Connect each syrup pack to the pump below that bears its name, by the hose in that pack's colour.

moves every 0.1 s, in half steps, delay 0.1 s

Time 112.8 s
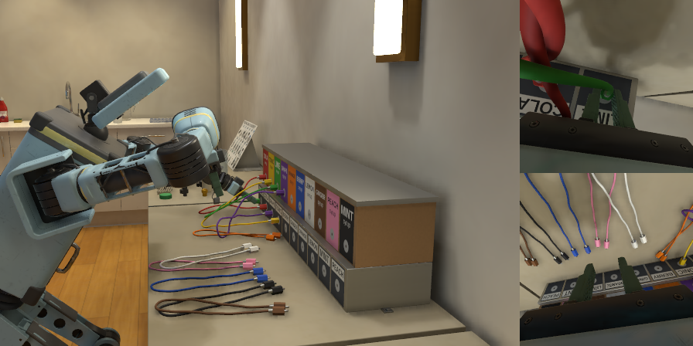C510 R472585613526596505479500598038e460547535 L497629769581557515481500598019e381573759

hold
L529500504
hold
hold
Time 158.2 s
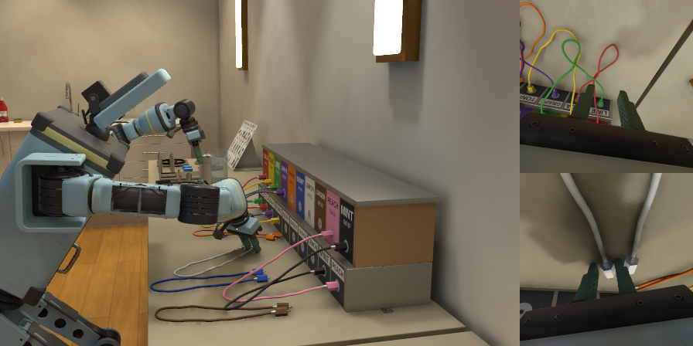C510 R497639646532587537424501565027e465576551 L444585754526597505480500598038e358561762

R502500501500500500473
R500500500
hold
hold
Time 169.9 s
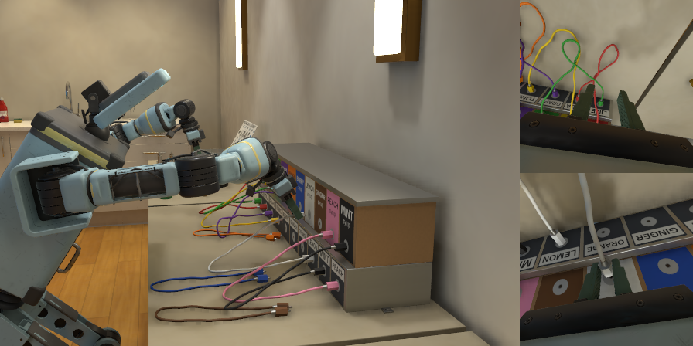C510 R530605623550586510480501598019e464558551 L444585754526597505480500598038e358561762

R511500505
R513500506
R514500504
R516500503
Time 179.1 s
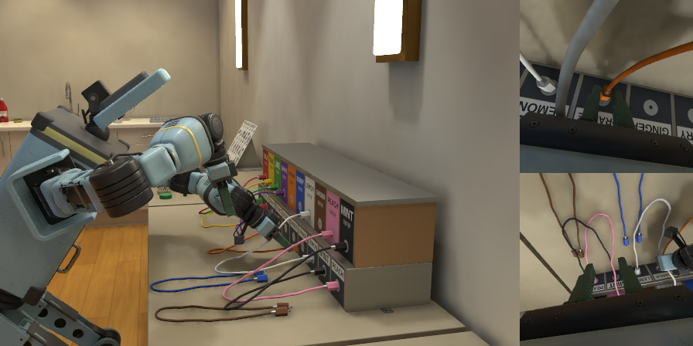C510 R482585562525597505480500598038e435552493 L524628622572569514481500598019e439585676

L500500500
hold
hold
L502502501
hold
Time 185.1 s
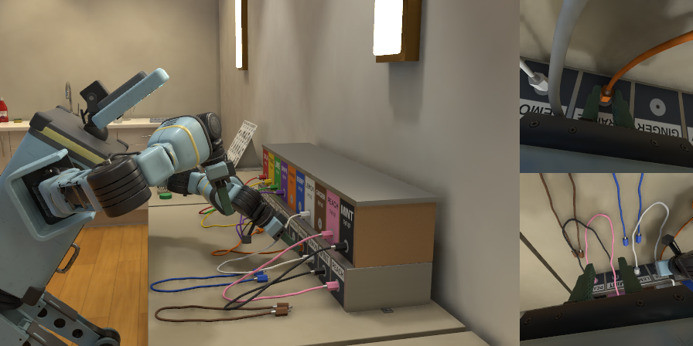C510 R482585562526596505480500598038e435552493 L529628623570570515481498598019e438584670

L507500503
L508500501
hold
L508500501
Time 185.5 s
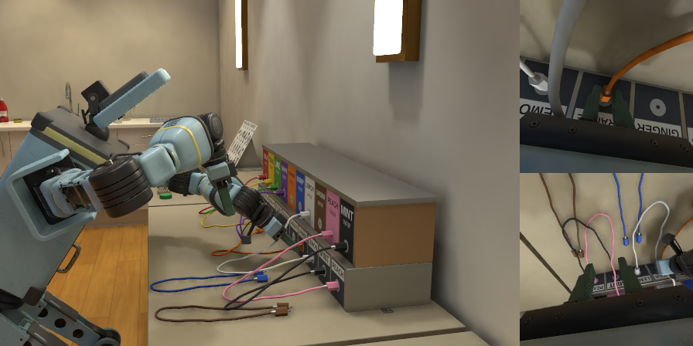C510 R482585562526597506480500598038e435552493 L529628623571569514481499598019e439585672

hold
L514502504
L520506504
L526508505
L532510507
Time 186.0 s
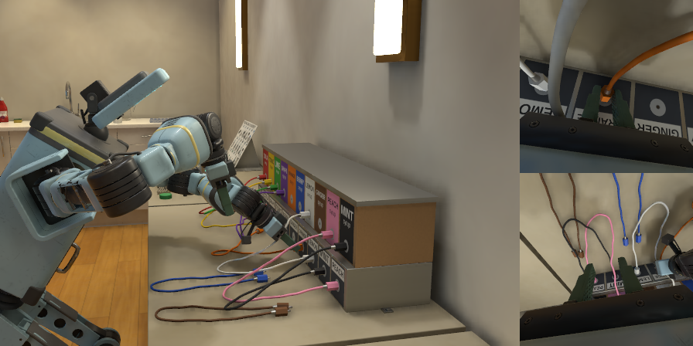C510 R481585562526596505480500598038e435552493 L529628623571569515481498598019e439585671

hold
hold
L531506509498504495500
L532504512
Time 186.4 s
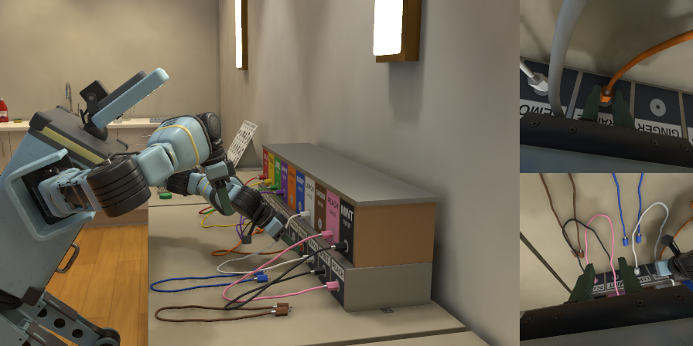C510 R481585562526596505480500598038e435552493 L529628623570570515481498598019e438585670

L534504508500500496500
L534504506501496494500
L534506506
L535506509499504493500
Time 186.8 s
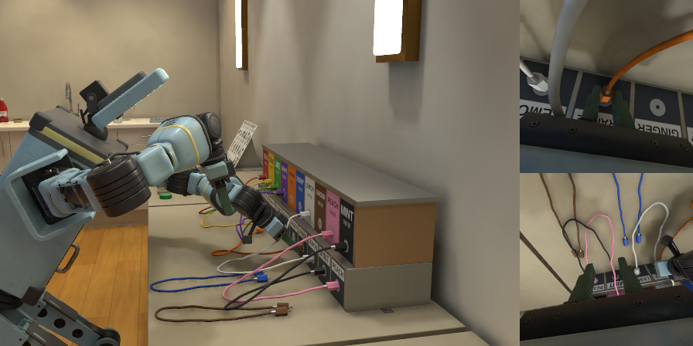C510 R481585562526596505480500598038e435552493 L529628623569570516479498598019e438585669

hold
hold
L525502507499502497500e500490500
L515498504497504501500
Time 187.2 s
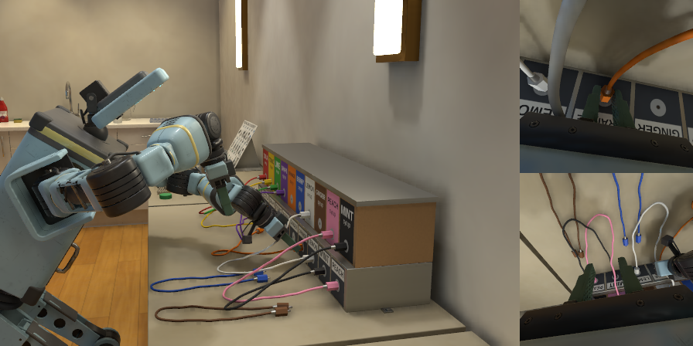C510 R481585562526596505480500598038e435552493 L529628623569571515481498598019e439584670

L510496502497504503500
L506494501498504506500
L504494500
hold
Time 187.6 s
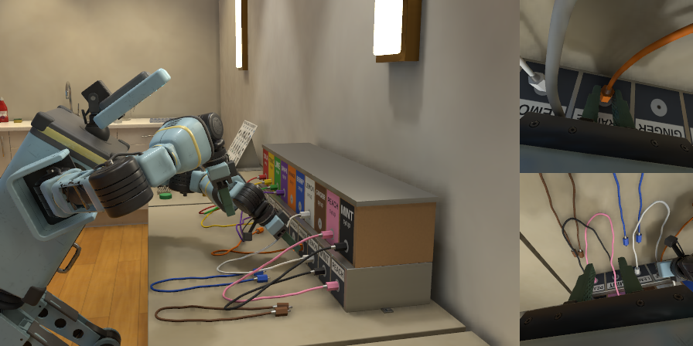C510 R482585562526597505480500598038e435552493 L529628623566574513483498598019e439583671

hold
L513498501
L518500503
L526504505
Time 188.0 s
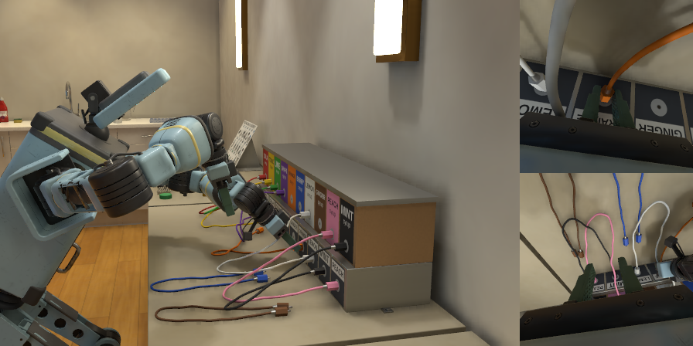C510 R482585562526596505480500598038e435552493 L529628623566574513483498598019e439583670

L532508507
L532508507
hold
hold
L532508507498502499500
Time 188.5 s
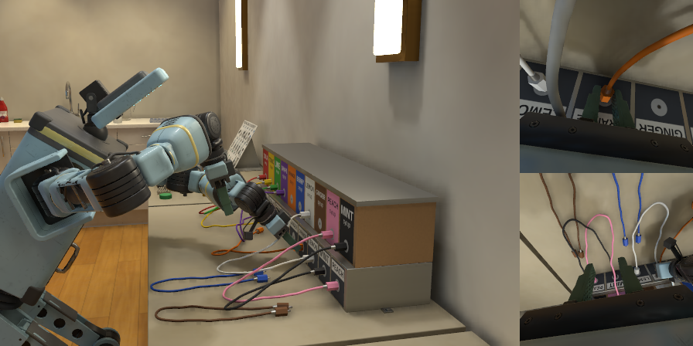C510 R481585563526596505479500598038e435552493 L530628623565574514482498598019e438583668

L534506508497504501500
hold
L530506506
L516502503499502493500
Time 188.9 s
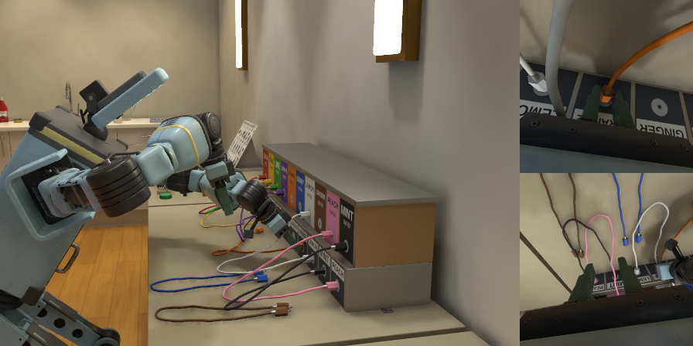C510 R481585562526596505480500598038e435552493 L530628623563576513483498598019e439582667

L500500500499500493500
L496498498
hold
hold
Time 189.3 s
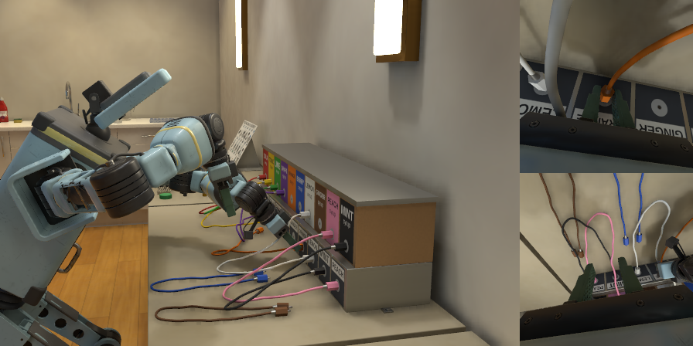C510 R483585562525597506480500598038e435552493 L530628623565575512483499598019e439583671

hold
L496498498501500498519
hold
L498500499
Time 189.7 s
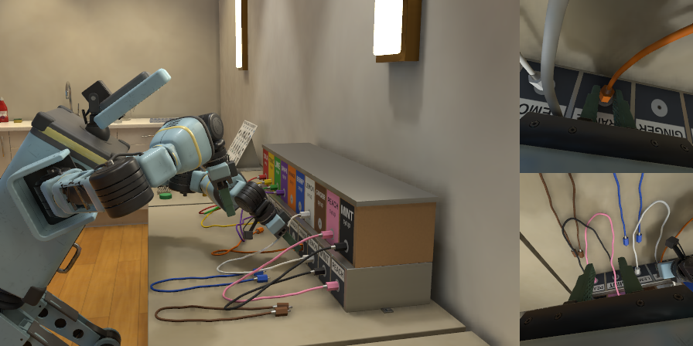C510 R482585562525597506480500598038e435552493 L529628623566574512483499598036e439583671

hold
hold
hold
L476488494
R501502503 L453476493
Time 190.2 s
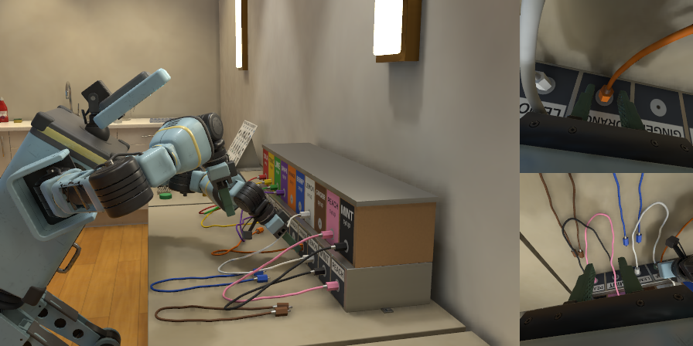C510 R482585562525597505480500598038e435552493 L528628623566574512483499598038e439583673

R500514520501500498500 L433466508e504486563
R500530541501502494500 L423466528e500484581
R499546563502502490500 L428474556
R500556576503502488500 L442478575
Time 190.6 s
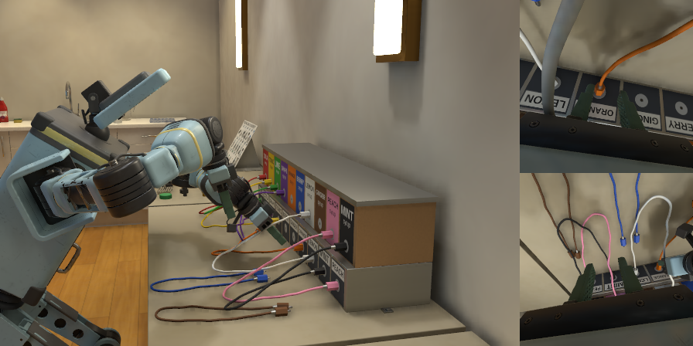C510 R482590568529596506480500598038e439553497 L513621626566574512483499599038e439581690

R501560579502502486500 L457460575
R500560576502502486500 L469436563e486468568
R499566569504500486500 L477416544e491452546
R499574558503500488500 L479410534e492452534
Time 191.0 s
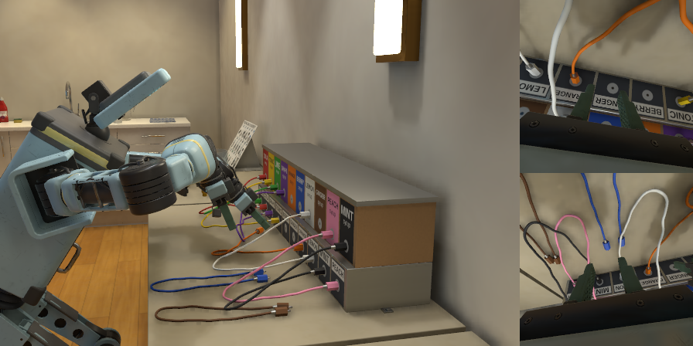C510 R482601583537593506482500598038e447555504 L505613639566574512483499599038e436578702

R499584537503502488500 L468424545500500504500e485462544
R502590516504502486500 L455444563499500508500e476474561
R501582503503502488500 L446464575497498512500e467482573
R501562498501500492500 L440478579497498516500e462488573
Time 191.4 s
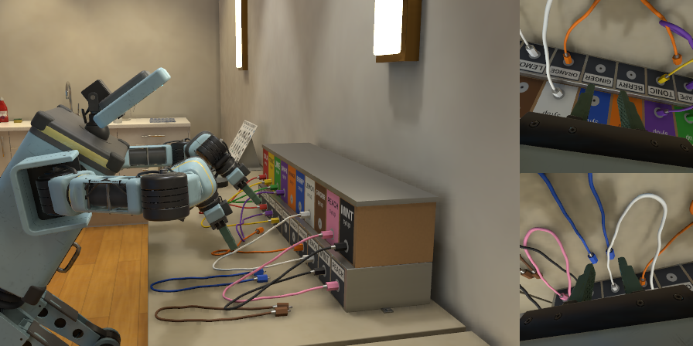C510 R482619592546589508483500598038e452563511 L498597649564576512483499599038e433570713

R500532500 L438484582497498518500e458494571
R498510499e500502500 L438486584496498520500e451492573
L438486584496498520500
L438486582496498520500
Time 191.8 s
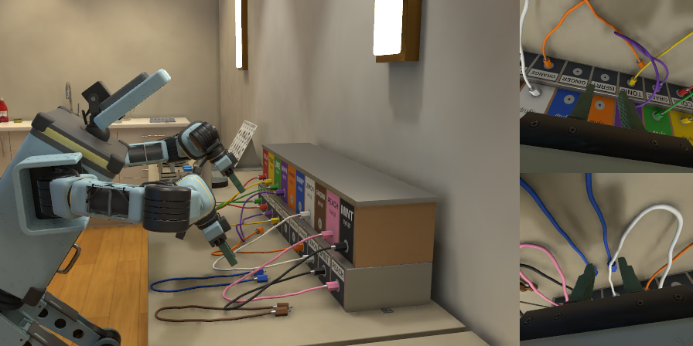C510 R482628592549587509483500598038e453567511 L483592669552585510482500598038e421567732

L438490582495498522500
L438488582498498521500
L438486582498498521500e435488555
L438484582496498520500e427476553
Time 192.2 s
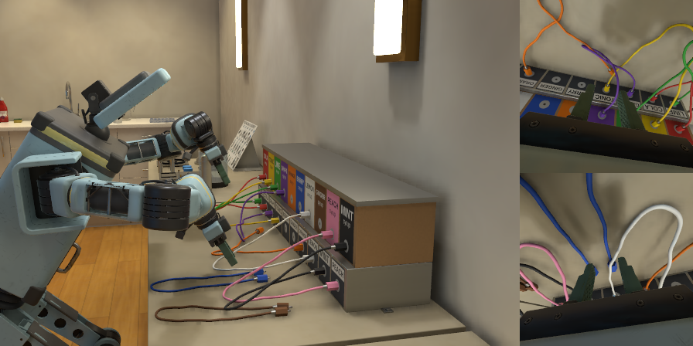C510 R482628592549587509483500598038e453567511 L471590685540591508481500598038e411567742

L438486582497498518500e421478551
L440486579497500516500e428488541
L449488567498500510500e436500533
L463492551e446500525
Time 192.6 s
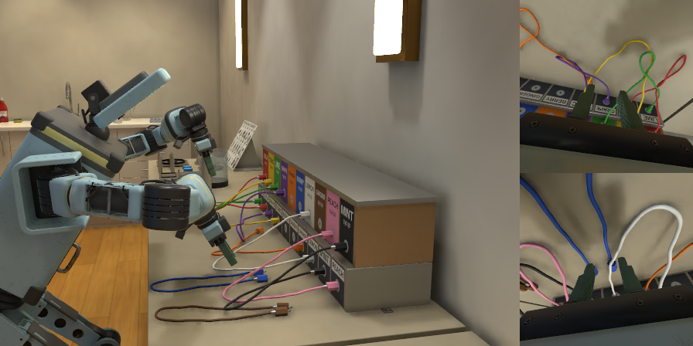C510 R482628592549587509483500598038e453567511 L458587703527596506480500598038e395563753

L479496528
hold
hold
hold
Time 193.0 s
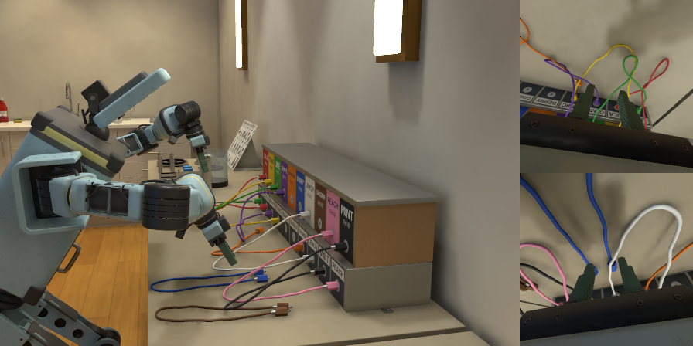C510 R482628592549587509483500598038e453567511 L453585710526596505480500598038e387563756

R501512503500500500479
R500524504
R500536504
R501542503 L500500500499500502500
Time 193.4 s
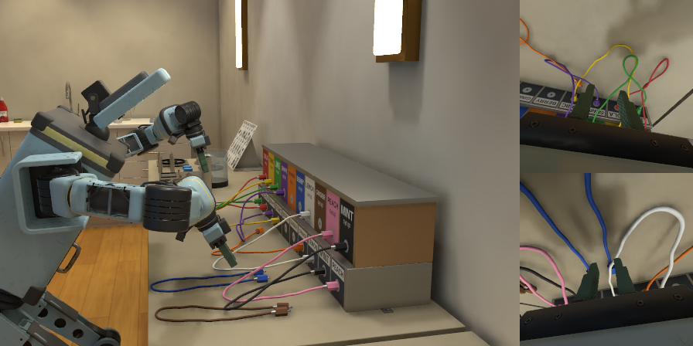C510 R482630593549587509483500598018e453568512 L453585710526596505480500598038e387563756

R499538502
R499528502 L500500500500500500500
R498516499
hold
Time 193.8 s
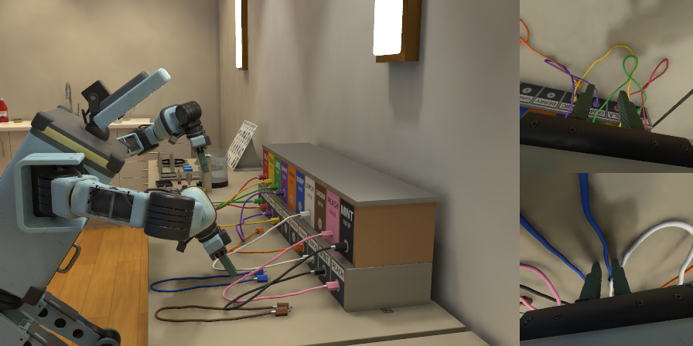C510 R482638593549587509483500598017e454573513 L453585710525597505480500598038e388563756

hold
R500502500499500502483
hold
hold
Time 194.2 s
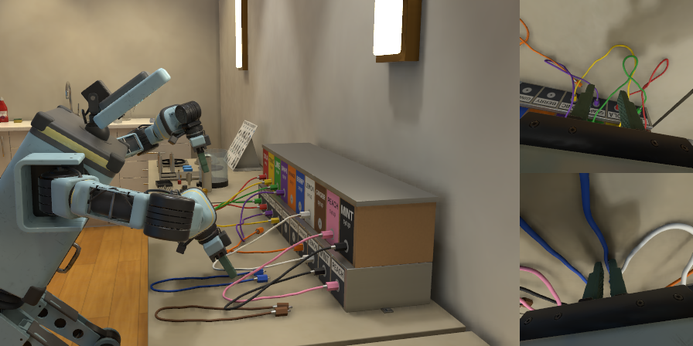C510 R482638593549587508483500598005e454573513 L453585710525597505480500598038e388563756

hold
R497502501
R486502498
R470502494500500500500
R455500489
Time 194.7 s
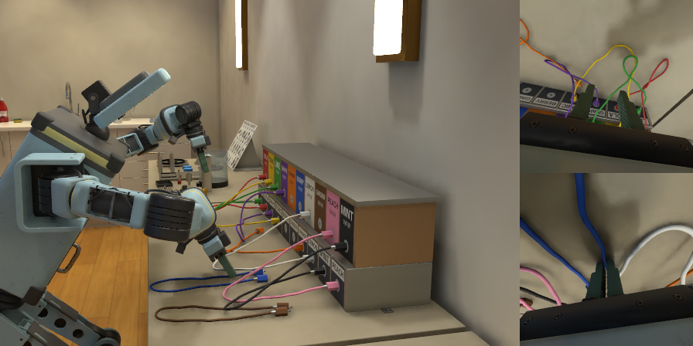C510 R481638593549587509483500598005e453573512 L453586710525597505480500598038e387563756

R445500485e493500491
R445500485e494500493
R447500486e494502489
R455500489
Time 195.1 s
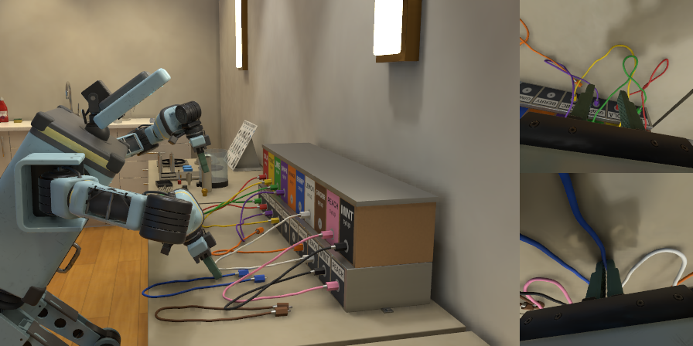C510 R469638590549587508483500598005e452574510 L453586710525597505480500598038e388563756

R465498491500500500527
R480500496
R494500498
hold
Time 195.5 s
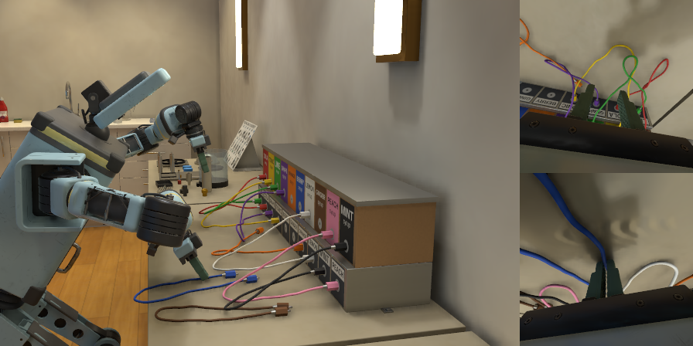C510 R463638588549587509483500598005e451575509 L453585710525597505480500598038e387563756

hold
hold
hold
hold
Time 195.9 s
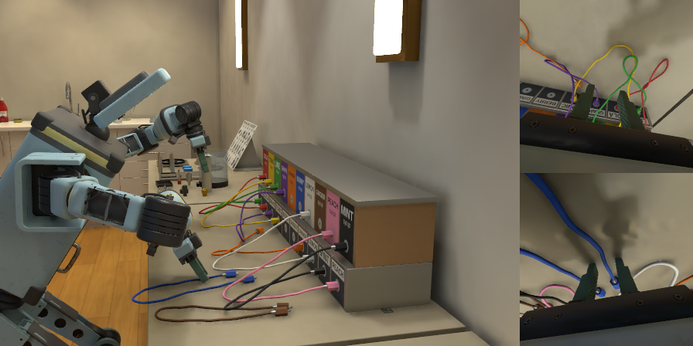C510 R463638588549587508483500598032e451574509 L453585710525597505480500598038e388563756

hold
hold
hold
R514500504500498500500
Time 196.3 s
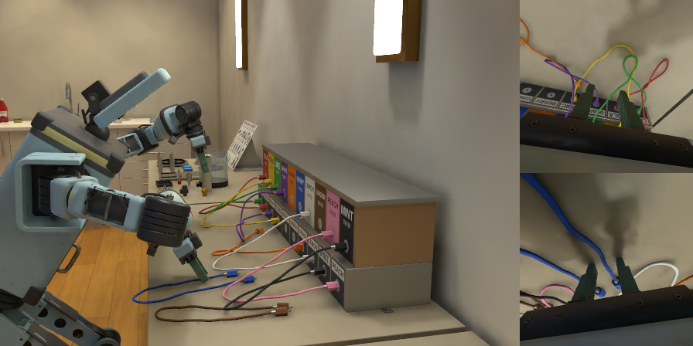C510 R463638588549587508483500598032e451574509 L453585710525597505480500598038e388563756

R527500507500496500500
R541500511500494500500
R549502512500492500500
R551502513500492500500
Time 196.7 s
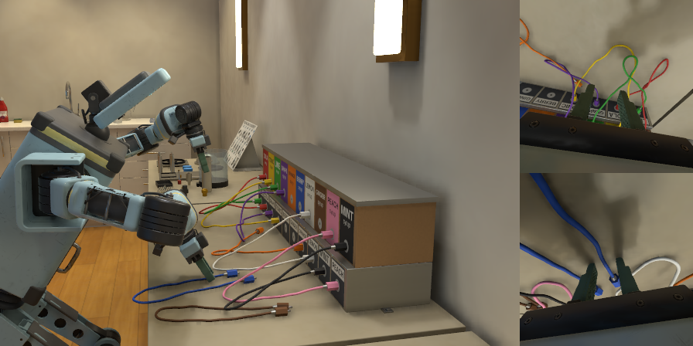C510 R470638590548587510479500598032e451573510 L453585710525597505480500598038e388563756

R549500512500492500500
R546502513500494500500
R535502511500496500500e506492507
R519500506e504490502
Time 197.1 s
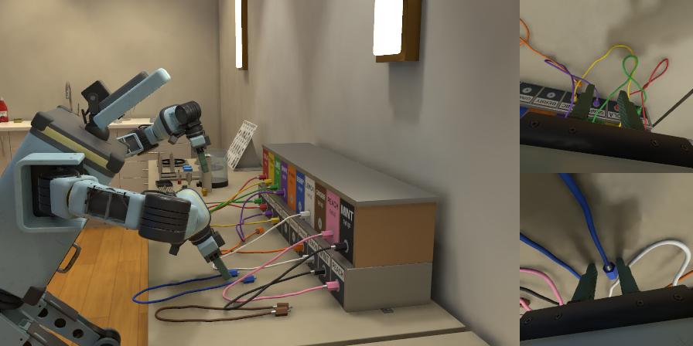C510 R479638592547587512475501597031e452573510 L453585710525597505480500598038e388563756

R508500501501498498500
hold
R498502499500500500468
hold
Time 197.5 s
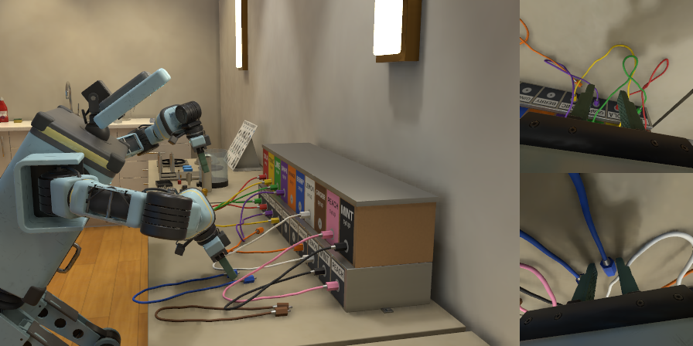C510 R481638593548587513473500596032e453572511 L453585710525597505480500598038e388563756

hold
hold
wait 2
R498478499
R498452499
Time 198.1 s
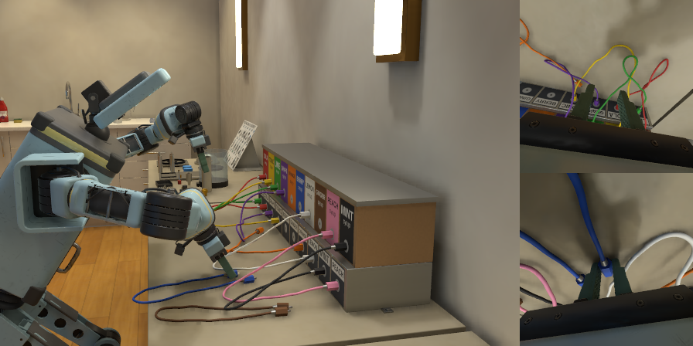C510 R481638593548587513473500596019e453572511 L453585710525597505480500598038e388563756

R500430500
R499416502
R500410500
R500410500e493452495
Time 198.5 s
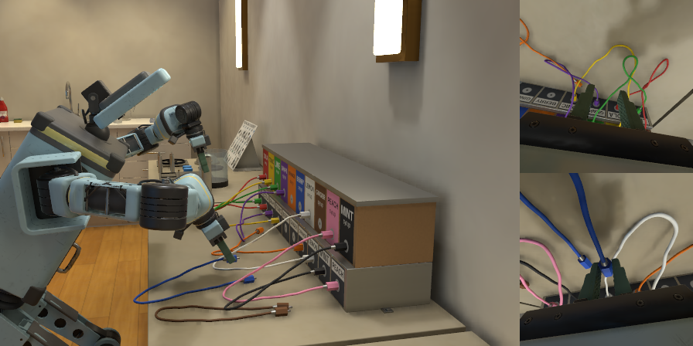C510 R481625593548587513473500596019e452565510 L453585710525597505480500598038e388563756

R500412500e491450496
R500414500 L500500500
R500426500
R500442500
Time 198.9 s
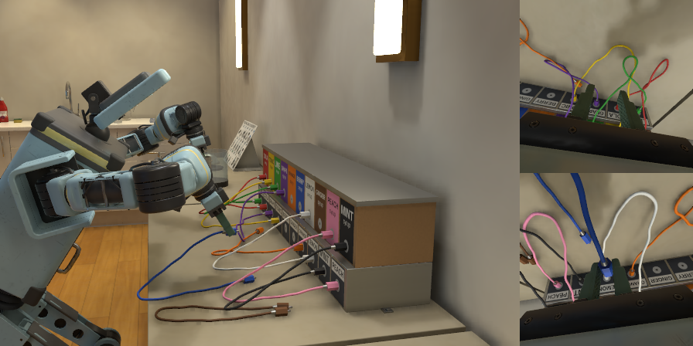C510 R481605593548587513473500596019e450555509 L453586710525597505480500598038e388564756

R500470500
hold
hold
hold
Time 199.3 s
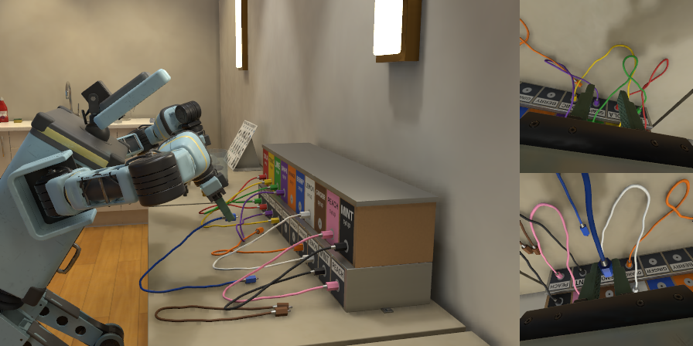C510 R481597593548587513473501596019e449552509 L453585710525597505480500598038e388563756

B500501500
B500505500
R499500502 B501512500
B502521500
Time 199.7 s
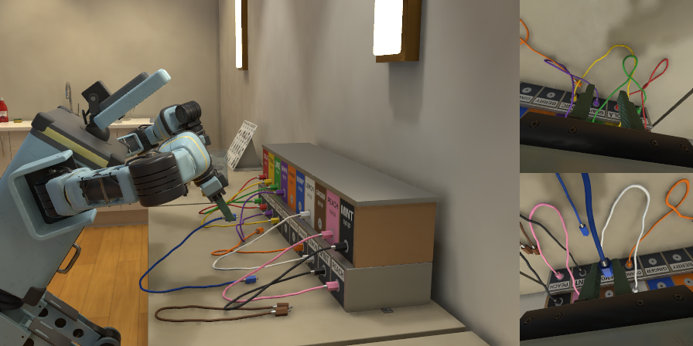C510 R481598593548587513473500596019e449552510 L453585710525597505480500598038e388563757

B503527500
B503529500
B502527500
B502522500
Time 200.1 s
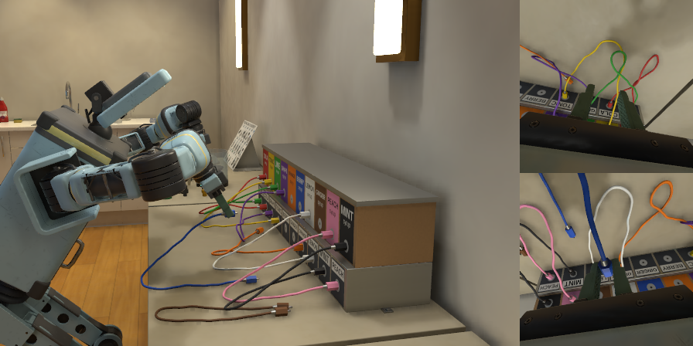C510 R480597605548587513473501596019e448552520 L452586721525597505480500598038e387563767

B501515500
hold
hold
hold
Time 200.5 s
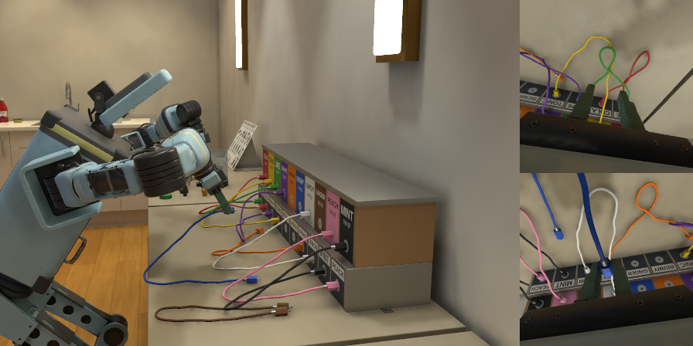C510 R479597612548587512473501596019e447552527 L451586729525597505480500598038e386563775

hold
hold
hold
hold
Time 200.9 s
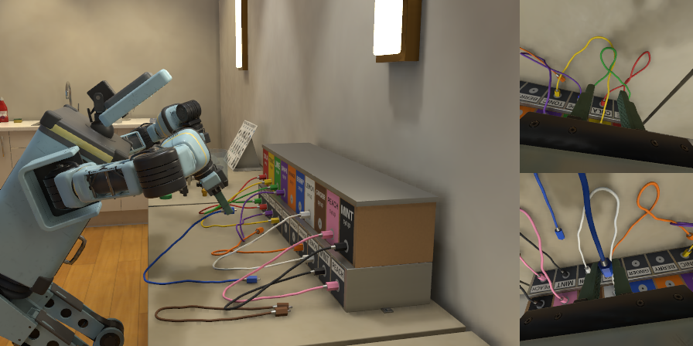C510 R479597611548587513473501596019e447552527 L451585728525597505480500598038e386563774

hold
R510504526
R522508555
R533512580
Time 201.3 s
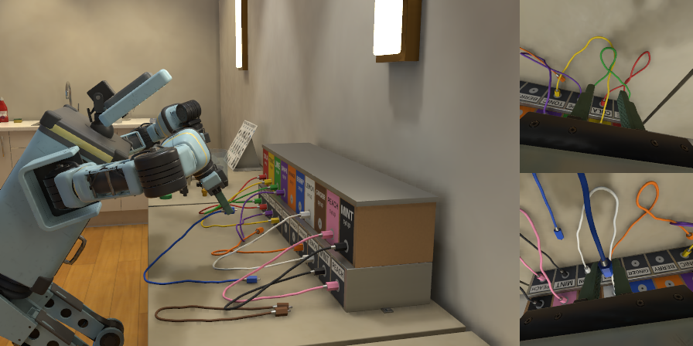C510 R480598615548587513473501596019e451551533 L451585728525597505480500598038e386563774

R540514594500502500500
R542514599
R542514601501502498500e531500605
R542514601501502498500e523498604
